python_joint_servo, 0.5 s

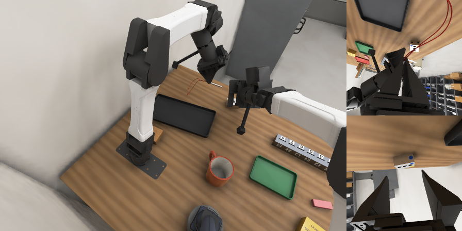R joints 47 35 83 16 101 12, 456 98 861, 62 40 -68, -53 85 2, 72. L joints 2 16 80 77 58 -68, 414 229 952, 8 -54 -84, 96 27 -8, 5. Camera -99 42 1437, 49 34 -80, 57 -82 0
right.servo_j([0.828, 0.605, 1.455, 0.271, 1.756, 0.201])
right.gripper.move(0.072)
left.servo_j([0.042, 0.278, 1.399, 1.339, 1.010, -1.191])
left.gripper.move(0.005)

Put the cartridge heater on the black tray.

right.servo_j([0.792, 0.532, 1.162, 0.902, 1.608, 0.202])
left.servo_j([-0.052, -0.100, 1.889, 1.264, 1.007, -1.380])
left.gripper.move(0.003)
